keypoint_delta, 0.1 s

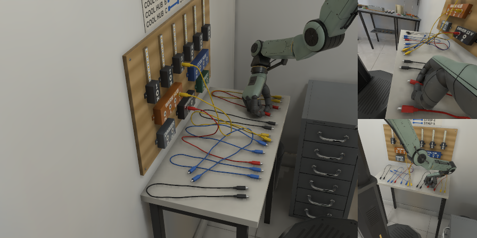R 289 782 1245, 30 91 -27, -73 4 -68, 0, tips 23 44 128, 25 69 129, 8 53 83, -14 50 73. Base. Camera 780, -3 53 85, 100 6 0

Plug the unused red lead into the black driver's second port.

R500488500t501509496i501492497m500500498r500500498 B500500500
